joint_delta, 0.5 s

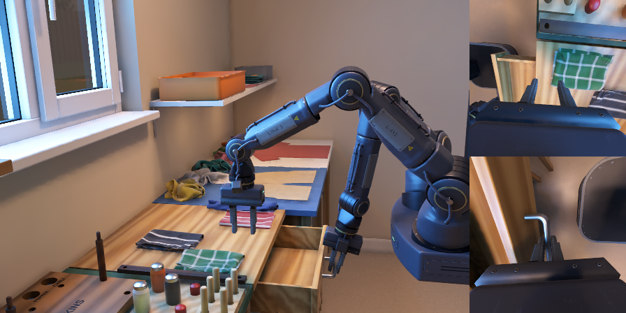R joints -59 74 -25 119 3 -5 -45, 345 6 678, 25 0 -97, -97 0 -25, 12. L joints -14 47 -21 73 -6 61 -88, 577 216 876, 0 0 -100, 100 0 0, 40. Torso joints 466. Base. Camera 289 1355 1353, 25 -94 -23, -97 -25 -4

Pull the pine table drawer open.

R513494516503498512501488 L500500500500500500500500 B500500500
